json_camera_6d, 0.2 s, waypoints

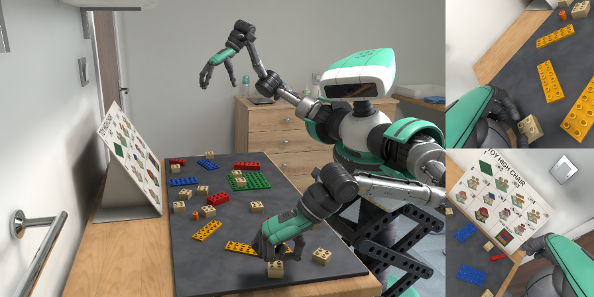R -12 -235 1297, 0 94 33, -94 12 -33, 96, tips 15 -12 123, 21 106 124, 4 106 125, -13 107 122, -28 104 102. L 115 240 745, 0 95 32, 100 2 -8, 12, tips 17 -28 107, 18 -66 108, 7 -43 74, -10 -40 66, -22 -39 59. Base. Camera 513, -1 -95 -32
{"right": {"position": [-0.012, -0.235, 1.297], "rotation": [0.351, 0.307, -0.885, -0.936, 0.119, -0.330], "gripper": 0.096, "thumb": [0.015, -0.012, 0.123], "index": [0.021, 0.106, 0.124], "middle": [0.004, 0.106, 0.125], "ring": [-0.013, 0.107, 0.122], "little": [-0.028, 0.104, 0.102]}, "left": {"position": [0.115, 0.240, 0.745], "rotation": [0.085, -0.320, 0.944, 0.996, 0.023, -0.082], "gripper": 0.012, "thumb": [0.017, -0.028, 0.107], "index": [0.018, -0.066, 0.108], "middle": [0.007, -0.043, 0.074], "ring": [-0.010, -0.040, 0.066], "little": [-0.022, -0.039, 0.059]}, "base": [0.000, 0.000, 0.000]}

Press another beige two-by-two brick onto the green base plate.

{"right": {"position": [-0.012, -0.235, 1.297], "rotation": [0.351, 0.307, -0.885, -0.936, 0.119, -0.330], "gripper": 0.096, "thumb": [0.015, -0.012, 0.123], "index": [0.021, 0.106, 0.124], "middle": [0.004, 0.106, 0.125], "ring": [-0.013, 0.107, 0.122], "little": [-0.028, 0.104, 0.102]}, "left": {"position": [0.115, 0.241, 0.746], "rotation": [0.084, -0.318, 0.944, 0.996, 0.022, -0.081], "gripper": 0.012, "thumb": [0.017, -0.028, 0.107], "index": [0.018, -0.065, 0.108], "middle": [0.007, -0.043, 0.074], "ring": [-0.010, -0.040, 0.065], "little": [-0.021, -0.039, 0.059]}, "base": [0.000, 0.000, 0.000]}
